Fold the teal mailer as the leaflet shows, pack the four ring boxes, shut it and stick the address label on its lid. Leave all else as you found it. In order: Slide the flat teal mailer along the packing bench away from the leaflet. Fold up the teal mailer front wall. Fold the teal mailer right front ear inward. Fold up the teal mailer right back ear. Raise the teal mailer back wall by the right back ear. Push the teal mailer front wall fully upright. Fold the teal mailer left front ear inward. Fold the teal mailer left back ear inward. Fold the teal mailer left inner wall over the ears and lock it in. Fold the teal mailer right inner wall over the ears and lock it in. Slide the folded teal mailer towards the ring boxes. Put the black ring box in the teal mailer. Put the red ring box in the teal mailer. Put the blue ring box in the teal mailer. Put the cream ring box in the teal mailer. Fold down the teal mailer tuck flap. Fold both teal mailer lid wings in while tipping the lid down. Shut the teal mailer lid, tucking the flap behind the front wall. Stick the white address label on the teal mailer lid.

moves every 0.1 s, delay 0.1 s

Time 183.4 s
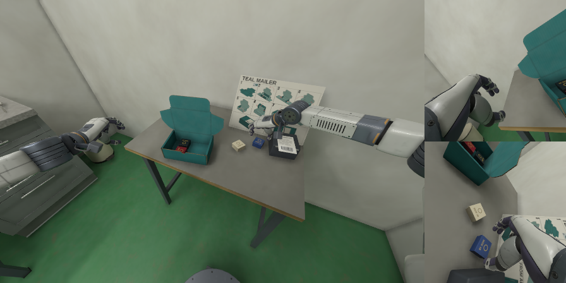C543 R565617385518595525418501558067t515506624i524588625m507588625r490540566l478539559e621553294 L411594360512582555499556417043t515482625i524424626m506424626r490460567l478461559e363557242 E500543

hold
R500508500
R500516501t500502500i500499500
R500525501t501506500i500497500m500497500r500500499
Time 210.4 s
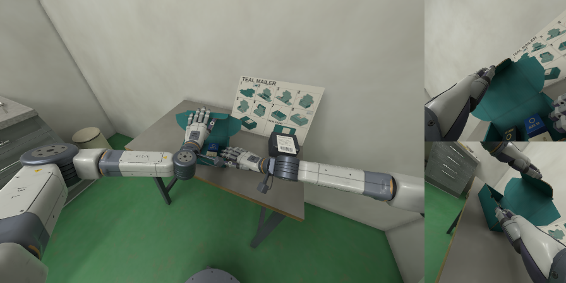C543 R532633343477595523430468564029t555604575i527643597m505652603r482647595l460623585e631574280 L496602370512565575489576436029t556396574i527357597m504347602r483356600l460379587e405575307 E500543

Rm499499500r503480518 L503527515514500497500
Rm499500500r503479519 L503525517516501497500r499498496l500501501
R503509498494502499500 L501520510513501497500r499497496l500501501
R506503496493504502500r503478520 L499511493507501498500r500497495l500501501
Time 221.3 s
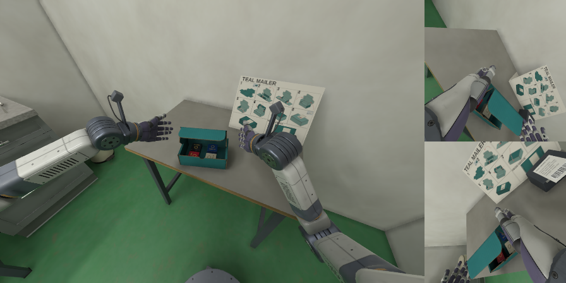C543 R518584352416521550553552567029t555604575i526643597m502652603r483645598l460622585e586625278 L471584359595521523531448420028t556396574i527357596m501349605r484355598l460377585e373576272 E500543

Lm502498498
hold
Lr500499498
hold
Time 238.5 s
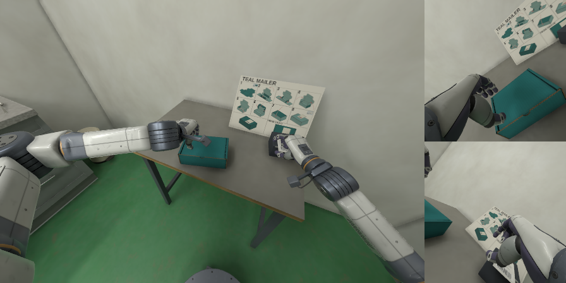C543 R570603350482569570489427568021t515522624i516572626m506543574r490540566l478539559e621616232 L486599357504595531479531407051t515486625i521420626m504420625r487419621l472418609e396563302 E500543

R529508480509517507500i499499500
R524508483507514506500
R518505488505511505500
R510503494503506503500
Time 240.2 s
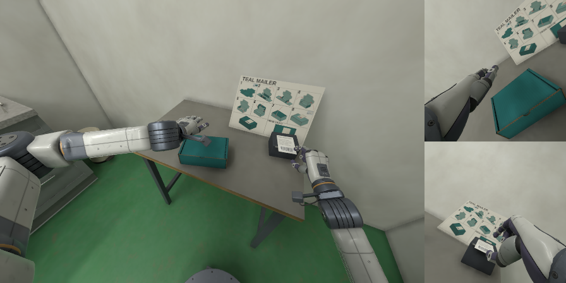C543 R584606341495557582515419557020t515522624i515571626m506543574r490540566l478539559e597630212 L486599357504595531479531407027t560398574i527359599m505352607r483361603l461381590e396563302 E500543

R501506505 L494502506498507501500t496499502
R503512511i500498500 L488504512496514503500l500498499
R504519517t500501500 L485505516495519504500t499499499
R505522520i500498500 L484505516496520503500
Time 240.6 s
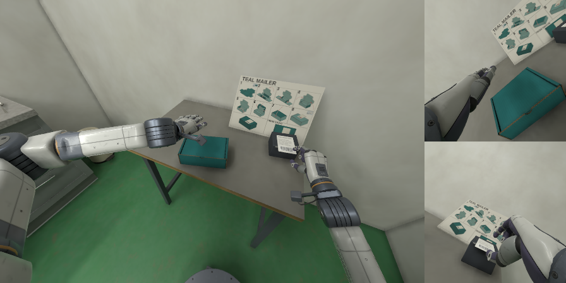C543 R585608343495557582515419557020t515523624i515571626m506543574r490540566l478539559e596630213 L484600359505596528470528409030t556397575i527357597m505347602r482356598l460377585e393562300 E500543

R505522521t500505499i501494499m500500499r500500499 L485505516496520503500l500500499
R506518520t500503500i500497500m500501500r499500500 L484504516496520503500l500501500e490489491
R505513519t500505499i500494499r500500499 L485504516495520503500e495487496
R505507517t500501500i499500500m500500501r499500500 L484505516495520503500l500501501
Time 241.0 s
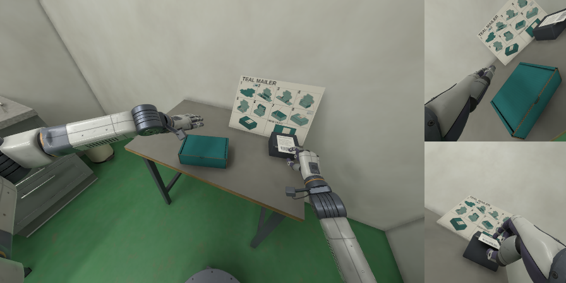C543 R587616350495557582515419557014t515526624i515567625m506543574r490540566l478539559e595632219 L478602365507598521445521419029t555396574i527357597m505347602r482356598l461378587e388559296 E500543

R504504516t500503500i500495499m500500499r500500499 L484505516496520503500l499498497
R504503514i500496501m500499500r500500501 L485505517496520503500
R502502509t500503500 L485505517496520504500
Rt500503500i501496500m500500501 L485505516495520504500
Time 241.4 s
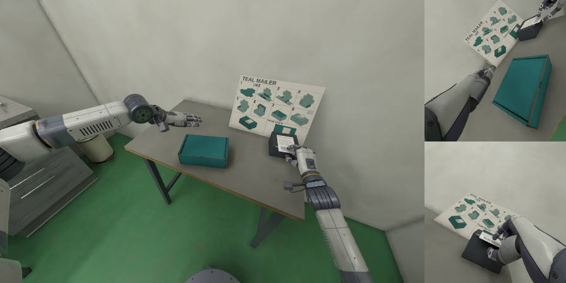C543 R589618357495557582515419557010t515529624i515563625m506543573r490540566l478539559e596633225 L472603371507599513425514435029t555396574i527357597m505347602r482356598l461380589e388557296 E500543

R500500501t500503500i501493499 L486505515495520504500
Rt500503501i501493500 L485505515495520503500
Rt499503500 L486505516496520503500
Rt499504500i500495500 L486505515496519503500
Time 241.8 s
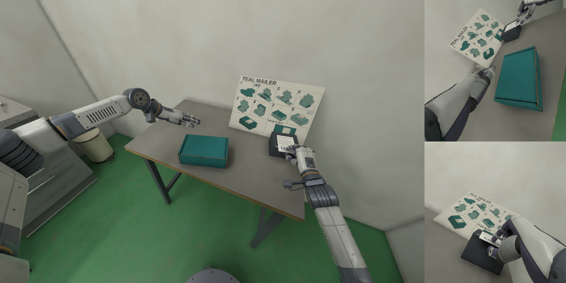C543 R589618358495557582515419557003t516532624i516557626m506543574r490540567l478539559e596633226 L466605377504600505410506456029t555396574i527357597m505347602r482356598l460380588e393560301 E500543

Rt500505500i500500499 L491503510498513503500
hold
Rt500505500
Rt500505500 L500500500500500500500
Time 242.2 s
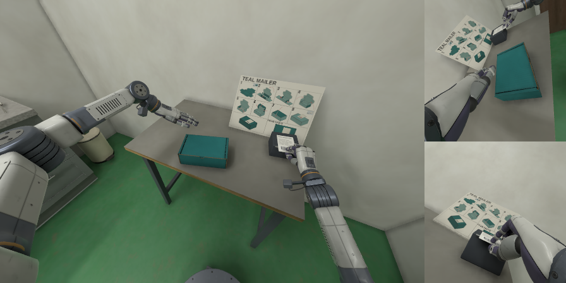C543 R589618358495557582515419557000t515536625i516556626m506543574r490540567l478539559e596633225 L462607381502600501404502473029t555396574i527357597m505347602r482356598l460379588e400562305 E500543

Rt500503499i500497499r500500499
Rt501508497i502489497m500500498r500500498l501500499
R500498498t502514494i503483493m500500497r500500497l501500497
R499497495t502516493i504481492m500500497r500500497
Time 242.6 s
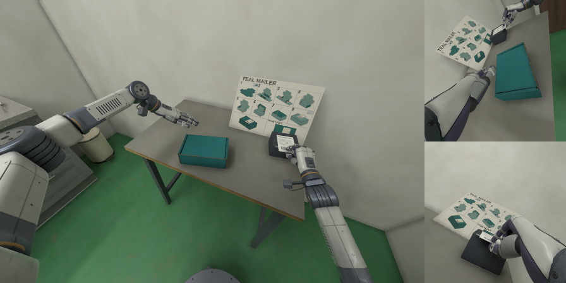C543 R589618358495557582515419557000t515539624i516556625m506543574r490540566l478539559e596633226 L462607381502600501404502473029t555396574i527357597m505347602r482356598l460379588e400562305 E500543

R498495490i503481492m500500497r500500497
R496492485m500500497r500500497l501500498
R494486480t501515494i493486494m500500497r500500497l501501498
R494483480t504510497i493496498m500500497r500500497l500501498
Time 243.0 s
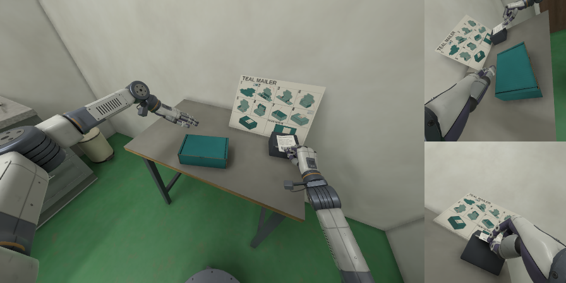C543 R588616355495557582515419557000t514544622i526547623m506544570r490540562l479539556e596633223 L462607381502600500404502473029t555396574i527357597m505347602r482356598l460379588e400562305 E500543

R496486485t503500500i495503501m500500497r500500497l500500498
R498493492t503496502i497503501m500500497l500500498
Rm500500497r500501497l500501498 Ll500501501
Rm500500497l500501498 Ll500498497
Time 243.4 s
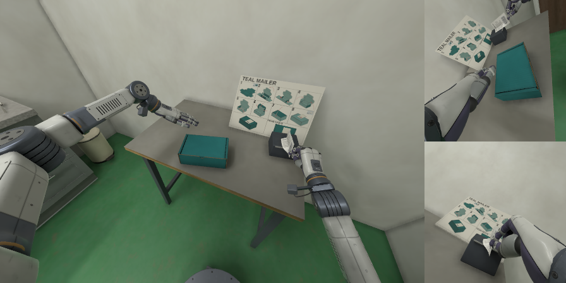C543 R587611349495557582515419557000t509551619i518544622m506544567r490540559l479540553e596632219 L462607381502600501404502473029t555396574i527357597m505347602r482356598l460379588e400562305 E500543

hold
R500500501500500501500
R501498501501502507500t508498502m500501498r499501499l500501499
R501496500501504513500i500502501
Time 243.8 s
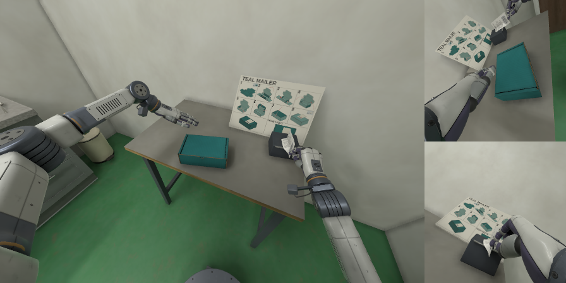C543 R587611349495557582515419557000t508549620i518544622m506544564r490541557l479541551e596632219 L462607381502600501404502473029t555396574i527357597m505347602r482356598l461380588e400562305 E500543

R501495499502504518500t508499501m500501499r500502499
R500494500502504519500t508500501i500501501
R501495500502504519500t507498501i499502501
R501495500502505519500
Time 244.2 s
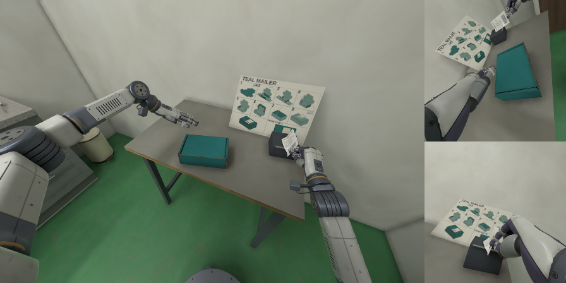C543 R587609349487553584534423554000t508549620i518544622m506545563r490543556l478542551e588635220 L462607381502600501404502473029t555396574i527357597m505347602r482356598l461379588e400562305 E500543

R501496500502505519500
R500496500502505519500t508499502
R500495500502504518500e474505507
R501495500502504518500e479504506
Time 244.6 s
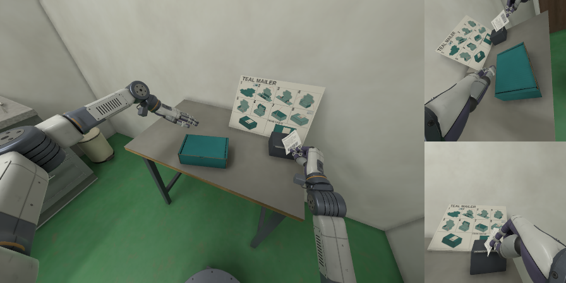C543 R587607349480546586556433549000t507549620i518544622m506545563r490543556l478542551e576639222 L462607381502600501404502473029t555396574i527357597m505347602r482356598l461379588e400562305 E500543

R501495500502504518500e484503506
R501496500502505519500t508499501e484503506
R500496499502505519500i500501501e485502505
R500495499502504519500e486502506
